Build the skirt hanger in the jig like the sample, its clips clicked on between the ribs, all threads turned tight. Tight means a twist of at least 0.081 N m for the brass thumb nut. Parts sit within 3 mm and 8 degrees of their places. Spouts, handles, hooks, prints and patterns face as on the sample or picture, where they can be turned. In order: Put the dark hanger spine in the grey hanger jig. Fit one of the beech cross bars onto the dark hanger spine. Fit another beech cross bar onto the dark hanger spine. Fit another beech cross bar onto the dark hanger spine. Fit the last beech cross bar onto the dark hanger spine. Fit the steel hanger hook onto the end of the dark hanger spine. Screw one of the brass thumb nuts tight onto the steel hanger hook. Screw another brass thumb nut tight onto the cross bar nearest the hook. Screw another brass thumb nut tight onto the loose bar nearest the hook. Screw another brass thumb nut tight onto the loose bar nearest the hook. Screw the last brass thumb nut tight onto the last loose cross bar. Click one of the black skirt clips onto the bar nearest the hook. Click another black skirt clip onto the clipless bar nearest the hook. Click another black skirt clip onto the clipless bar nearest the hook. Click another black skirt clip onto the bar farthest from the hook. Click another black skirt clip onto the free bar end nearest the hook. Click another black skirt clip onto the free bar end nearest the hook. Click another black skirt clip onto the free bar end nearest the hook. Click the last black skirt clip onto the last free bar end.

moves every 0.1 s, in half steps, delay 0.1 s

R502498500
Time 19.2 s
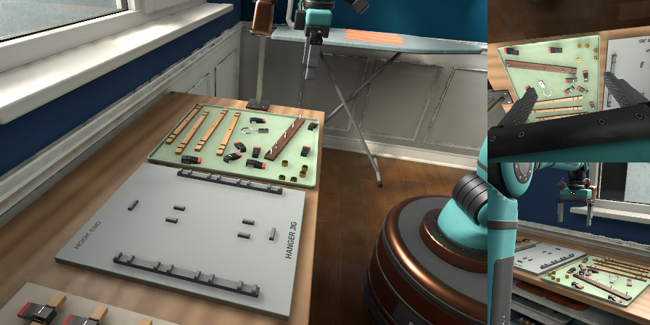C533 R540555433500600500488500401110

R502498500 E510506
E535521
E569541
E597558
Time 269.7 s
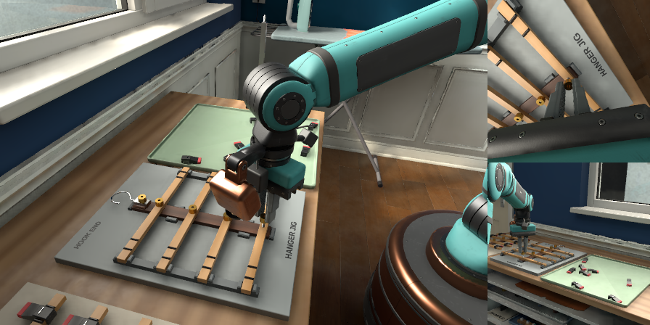C533 R514603362500600500575500434014

R504510502
R501510502
R501508502
R501506502
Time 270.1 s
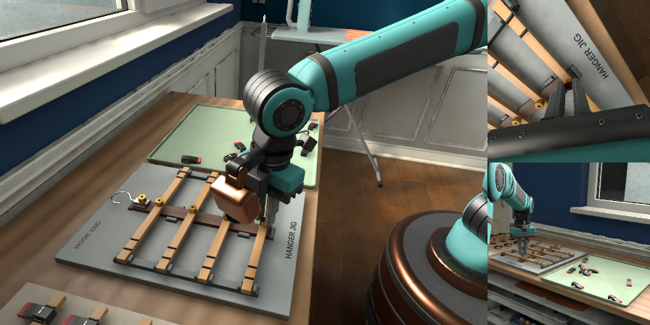C533 R514605362500600500575500434014

hold
hold
R501502502498542501500
R501502502498586501500
R501502501500616500500
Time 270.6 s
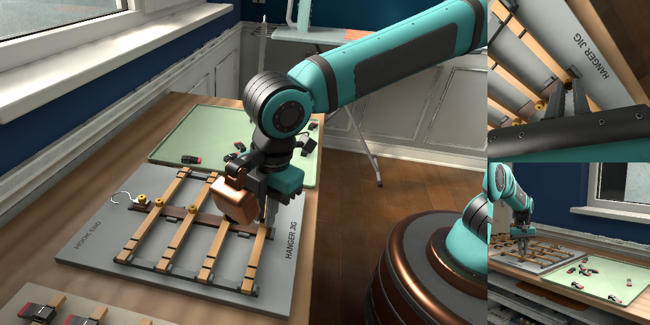C533 R514605362500600500571500430014

R502502501500622500500
R502502501500624500500
R502502500500624500500
R502502500500626500500
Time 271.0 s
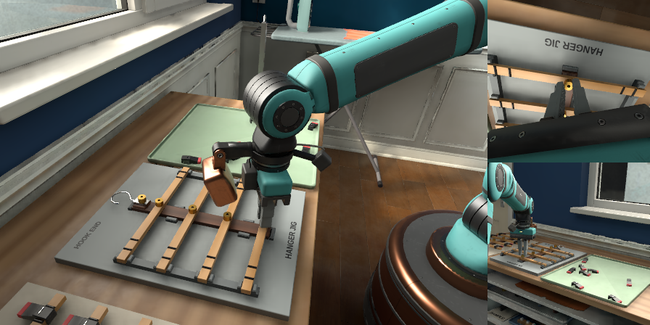C533 R514605362500600500506500400014

R502502502500626500500
R503502501500624500500
R501502502500624500500
R501502502500624500500
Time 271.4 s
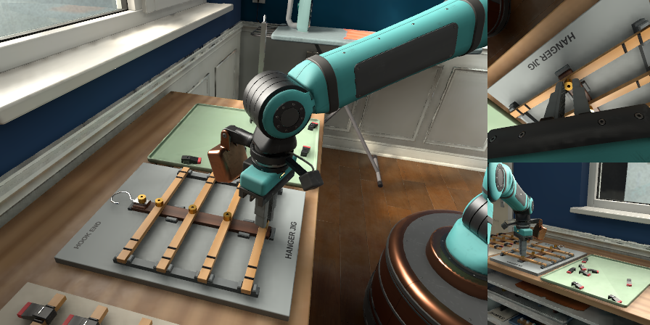C533 R514605362500600500435500424014

R502502501500626500500
R502502501500626500500
R502502501500624500500
R502502502498624500500
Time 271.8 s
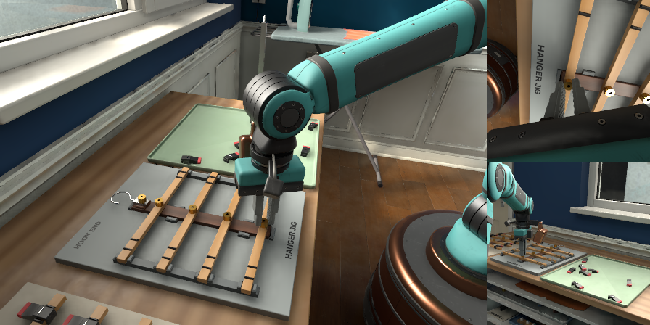C533 R514605362500600500400500491014

R502502502498624500500
R502502501500624500500
R503502501500618500500
R501502502500582500500
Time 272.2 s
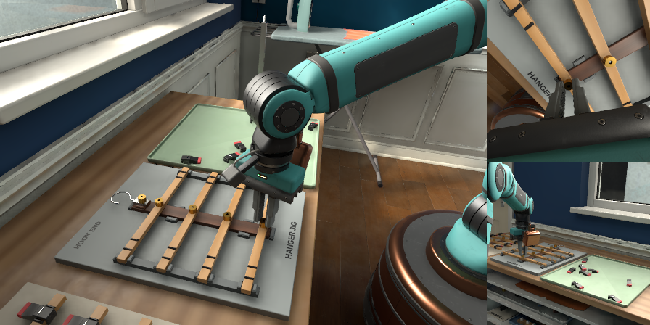C533 R514605362499600500422500563014

R502502501500542500500
hold
hold
hold
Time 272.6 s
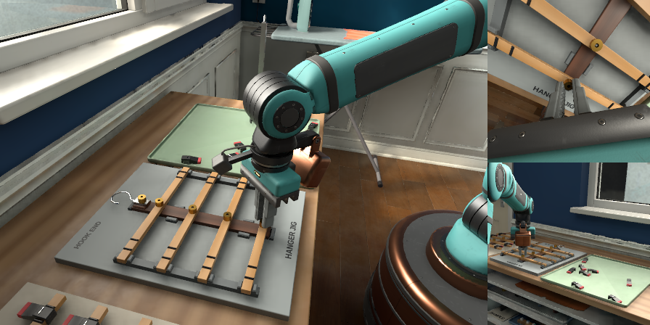C533 R514605362500600500450500586014

R502496501
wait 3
R502500501500502500510
R502502501500496500509
R502502501500456500500
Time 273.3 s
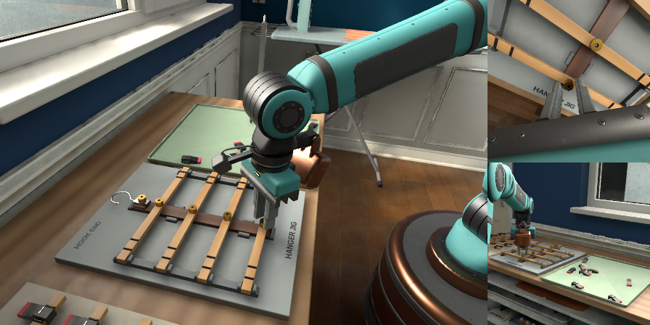C533 R514605362500600500450500587024

R503498502500412500500
R503496502500380500500
R501496501500370500500
R501498502500366500500
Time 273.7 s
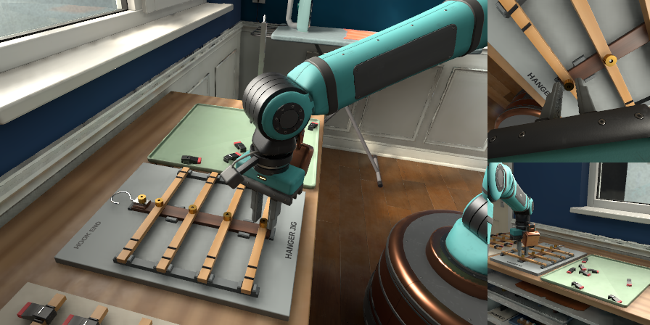C533 R514606362500600500408500540023

R501498502500366500500
R502498502500366502500
R502498502500366502500
R504498501500366502500
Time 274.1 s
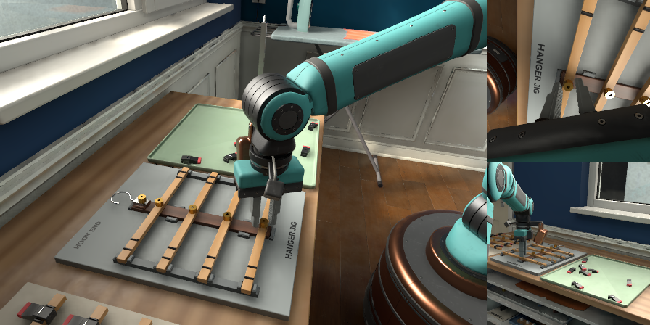C533 R514606362500600500405500468023

R502498501500366500500
R502498501500366500500
R501498501500366500500
R503498501500366500500
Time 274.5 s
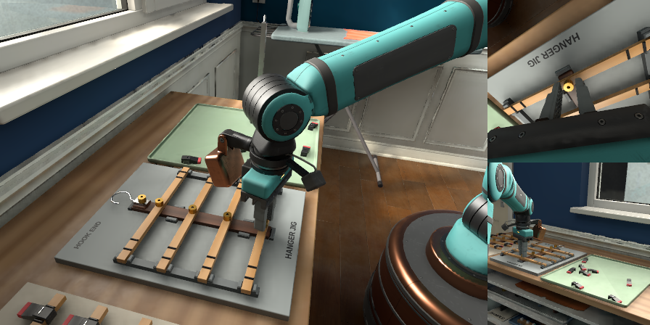C533 R514606362500600500460500408023

R503498501500366500500
R502498502500368500500
R502498502500368500500
R501496503500366500500
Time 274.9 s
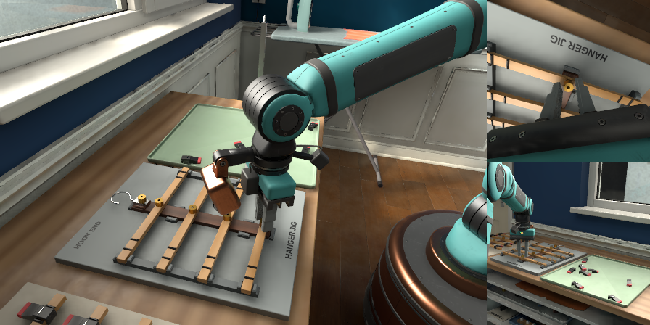C533 R514606362500600501541501409023

R502496501500366500500
R501498501500366500500
R501498502500366500500
R503498501500366500500
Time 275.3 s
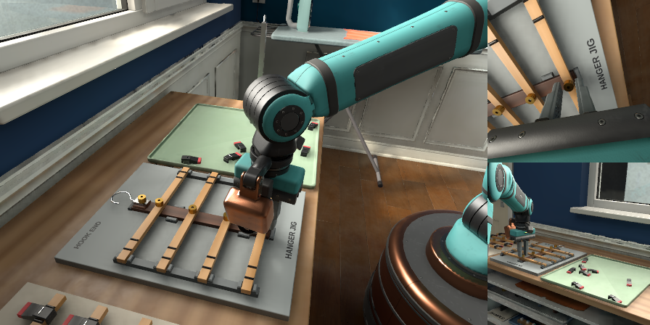C533 R514606362499600501598501479023

R502498502500366498500
R502498502500366498500
R502498502500368500500
R502498501500368500500
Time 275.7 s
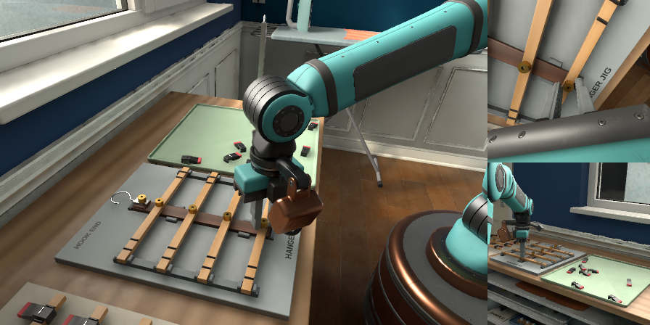C533 R514607362500600500587500550023

R502498501500366500500
R501498501500366500500
R501498502500374500500
R503498501500412500500
